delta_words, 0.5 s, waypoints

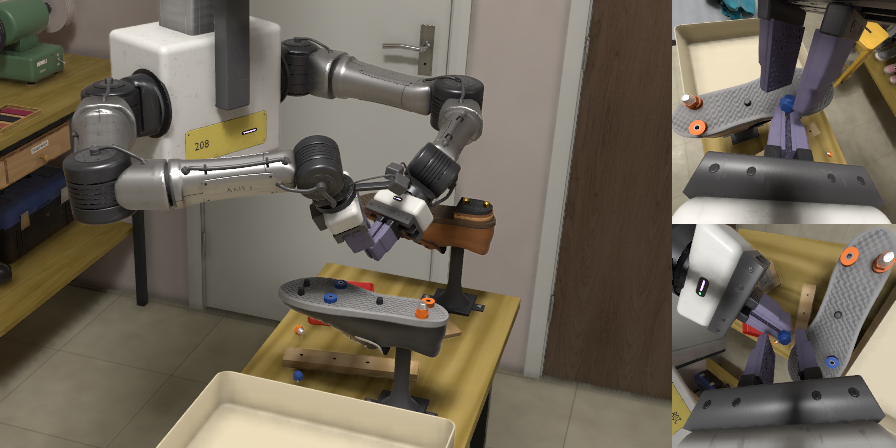R 62 708 1511, 40 82 41, 18 37 -91, 28. L 87 742 1536, -57 58 -59, -72 0 70, 3. Base. Camera 1004, 1 42 91, 100 -3 0

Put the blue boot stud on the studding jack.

R right 6 down 11 away 5 tipaway 0 close 28 L right 0 close 3 B500500500
